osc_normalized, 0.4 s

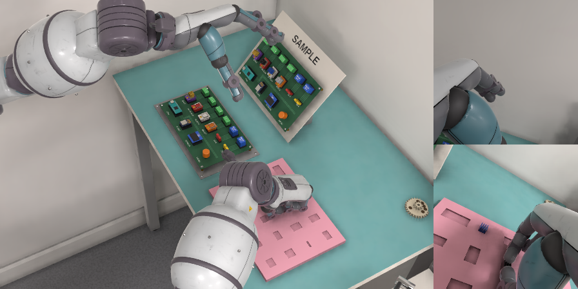R 737 -422 830, 4 1 -100, 85 -53 3, 0, tips 24 44 133, 27 71 135, 9 54 81. L 710 -326 1266, 21 -72 -66, -97 -10 -21, 119, tips 21 14 152, 30 -130 154, 6 -130 154. Base. Camera 35 -747 1988, 51 38 -77, 60 -80 0

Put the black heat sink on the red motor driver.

[-0.001, 0.002, 0.053, 0.000, 0.000, 0.000, 1.00, 0.000, 0.000, 0.000, 0.000, 0.000, 0.000, 0.000, 0.005, -0.010, 0.000, 0.000, 0.000, 0.000, 0.000, 0.000, -1.00, 0.000, 0.000, 0.000, 0.000, 0.000, 0.000, 0.000, 0.000, 0.000, 0.000, 0.000, 0.000]
